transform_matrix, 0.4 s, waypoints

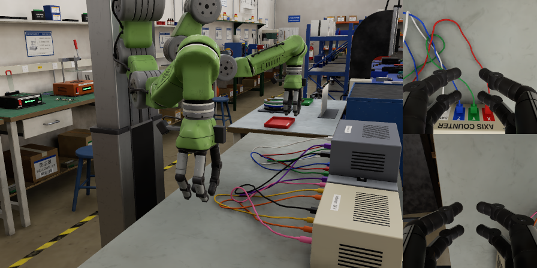R 359 -440 191, 0 -1 -100, -1 100 -1, 18, tips 19 -17 146, 18 17 147, -18 17 147, -18 -17 147. L 364 438 188, 0 -1 -100, 0 100 -1, 23, tips 19 19 147, 18 -20 146, -18 -20 147, -18 19 147. Base. Camera 654 -1066 487, -41 88 -25, 91 42 -2
right matrix: -1.000 -0.007 0.000 0.359 -0.007 1.000 -0.006 -0.440 0.000 -0.006 -1.000 0.191; gripper: 0.018; thumb: 0.019 -0.017 0.146; index: 0.018 0.017 0.147; middle: -0.018 0.017 0.147; ring: -0.018 -0.017 0.147
left matrix: -1.000 0.001 0.004 0.364 0.001 1.000 -0.010 0.438 -0.004 -0.010 -1.000 0.188; gripper: 0.023; thumb: 0.019 0.019 0.147; index: 0.018 -0.020 0.146; middle: -0.018 -0.020 0.147; ring: -0.018 0.019 0.147
base: 0.000 0.000 0.000

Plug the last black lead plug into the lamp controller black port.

right matrix: -1.000 -0.007 0.001 0.359 -0.007 1.000 -0.007 -0.440 -0.001 -0.007 -1.000 0.191; index: 0.018 0.018 0.147
left matrix: -1.000 0.000 0.000 0.360 0.000 1.000 -0.003 0.444 0.000 -0.003 -1.000 0.188; thumb: 0.019 0.020 0.147; ring: -0.018 0.020 0.147
